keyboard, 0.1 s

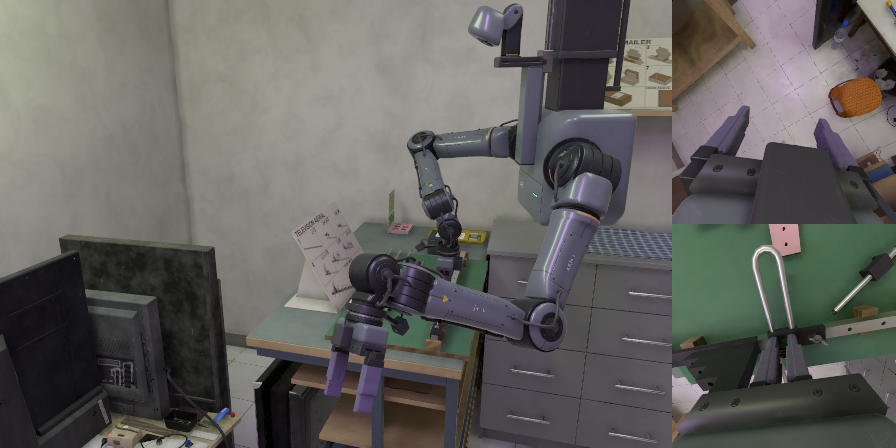R 326 681 1557, -2 100 1, 33 -1 94, 13. L 9 527 780, -24 88 -41, -46 26 85, 94. Base. Camera 769, -1 28 96, 100 2 0

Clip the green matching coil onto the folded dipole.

R> a1 s1 x6
